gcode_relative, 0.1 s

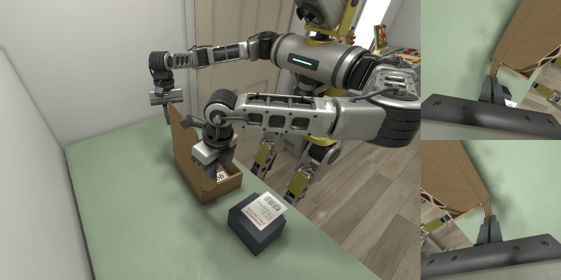R 530 -194 181, 3 14 -99, 95 -31 -1, 2. L 540 109 181, 2 -13 -99, -97 -24 1, 2. Base. Camera 745 424 580, -43 -67 -61, -85 53 1

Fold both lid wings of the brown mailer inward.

T1 G91 G1 X-2.9 Y1.2 Z-0.1 A0.0 B-0.2 C-4.0 S0.0
T2 G91 G1 X-3.2 Y-1.3 Z0.0 A0.1 B0.0 C3.9 S0.0
